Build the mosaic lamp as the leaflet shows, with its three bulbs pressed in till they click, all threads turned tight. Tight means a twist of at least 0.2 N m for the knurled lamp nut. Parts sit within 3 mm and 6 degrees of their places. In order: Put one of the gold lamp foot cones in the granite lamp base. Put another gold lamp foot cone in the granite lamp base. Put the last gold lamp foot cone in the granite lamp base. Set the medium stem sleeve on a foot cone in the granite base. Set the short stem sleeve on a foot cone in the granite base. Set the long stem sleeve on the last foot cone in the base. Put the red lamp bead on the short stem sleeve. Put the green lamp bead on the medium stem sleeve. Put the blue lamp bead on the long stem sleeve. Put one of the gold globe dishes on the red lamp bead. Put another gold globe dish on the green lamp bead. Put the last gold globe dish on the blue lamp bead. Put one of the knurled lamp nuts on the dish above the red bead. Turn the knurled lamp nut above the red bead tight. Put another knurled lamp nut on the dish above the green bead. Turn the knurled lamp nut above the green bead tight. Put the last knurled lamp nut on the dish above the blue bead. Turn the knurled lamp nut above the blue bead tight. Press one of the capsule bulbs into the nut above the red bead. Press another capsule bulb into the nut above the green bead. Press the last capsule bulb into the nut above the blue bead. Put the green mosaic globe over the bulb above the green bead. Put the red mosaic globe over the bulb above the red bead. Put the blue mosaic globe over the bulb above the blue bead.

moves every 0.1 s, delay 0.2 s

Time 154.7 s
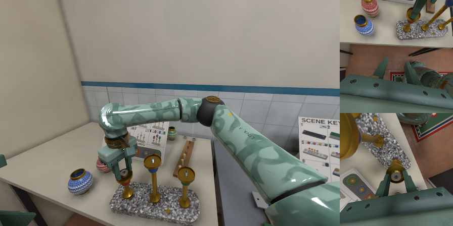C520 R458586328500600500466500406035e531532333 L428578287523587544589500454045e378562209 E464520

R501500500500444500500
R501500500500444500500
R500500499500443500500
R500500499500443500500
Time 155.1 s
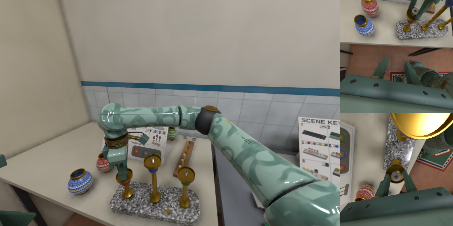C520 R458586328500600500547500412035e530540334 L428578287523587544589500454045e378562209 E464520

R500499499500443500500
R500499499500443500500e495521500
R500500499500443500500
R501501500500443500500
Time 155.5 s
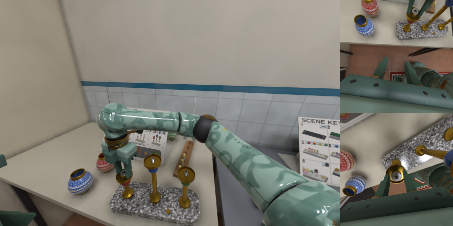C520 R458586328500600500597500477035e529548334 L428578287523587544589500454045e378562209 E464520

R501500500501444500500
R501499499501444500500e497509498
R500499499500443499500e499500499
R500500500500443499500e500498500
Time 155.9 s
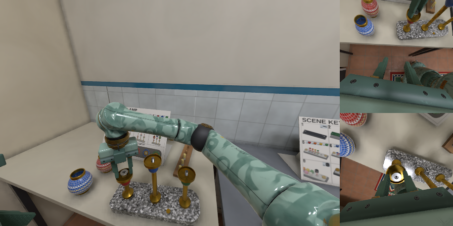C520 R458586328500600500582500558035e527554334 L428577287523587544589500454045e378562209 E464520

R500500500500447500465e500502500
R501499500500467500500
R501499499500488500500
R501499499500498500500
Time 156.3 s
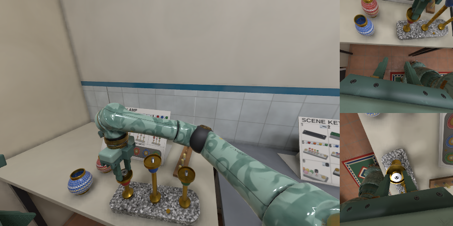C520 R458586328500600500517500598025e527555333 L428578287523587544589500454045e379562209 E464520

R501499499500504500500
R501499499500524500500
R501499499500545500500
R501499499500556500500
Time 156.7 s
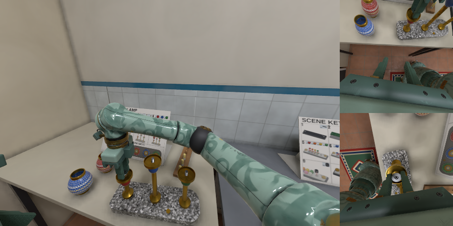C520 R458586328500600500518500598024e528553334 L428578287523587544589500454045e379562209 E464520

R501499499500558500500
R501499499500558500500
R500499499500558500500
R500499499501558500500
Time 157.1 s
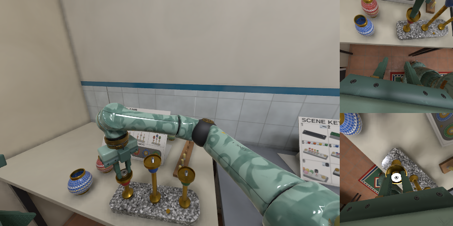C520 R458586328500600500583500556024e530545334 L428578287523587544589500454045e378562209 E464520

R500499499501558500500
R500499499500558500500
R500499499500557500500
R500499499501557500500
